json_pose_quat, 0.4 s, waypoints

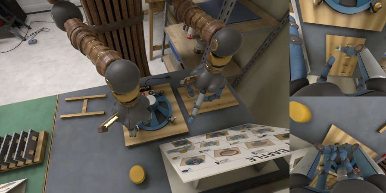R 628 -143 91, -1 0 -100, -92 39 1, 17, tips 0 -18 179, 18 0 179, 0 18 179, -18 0 179. L 616 174 77, 0 0 -100, -75 -66 0, 35, tips 0 28 179, 145 0 159, 0 -27 179, -143 0 160. Base. Camera 860 -173 621, -53 18 -83, 39 92 -4
{"right": {"position": [0.628, -0.143, 0.091], "rotation": [0.003, 0.552, -0.834, -0.004], "gripper": 0.017, "thumb": [0.000, -0.018, 0.179], "index": [0.018, 0.000, 0.179], "middle": [0.000, 0.018, 0.179], "ring": [-0.018, 0.000, 0.179]}, "left": {"position": [0.616, 0.174, 0.077], "rotation": [0.000, 0.910, -0.414, 0.000], "gripper": 0.035, "thumb": [0.000, 0.028, 0.179], "index": [0.145, 0.000, 0.159], "middle": [0.000, -0.027, 0.179], "ring": [-0.143, 0.000, 0.160]}, "base": [0.000, 0.000, 0.000]}

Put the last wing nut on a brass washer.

{"right": {"middle": [0.000, 0.019, 0.179]}, "left": {"position": [0.617, 0.175, 0.028], "rotation": [0.001, 0.914, -0.406, -0.001], "index": [0.146, 0.000, 0.158], "ring": [-0.146, 0.000, 0.157]}}
